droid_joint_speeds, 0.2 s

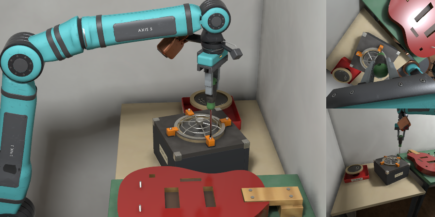R joints 33 7 77 0 96 -145, 618 -357 1099, 0 0 -100, -92 -39 0, 31. Base. Camera -357 -1456 1814, 52 72 -47, 81 -59 -2

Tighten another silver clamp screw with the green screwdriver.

[0.00, -0.01, 0.01, 0.01, -0.04, 2.09, 0.80, 0.000, 0.000, 0.00]
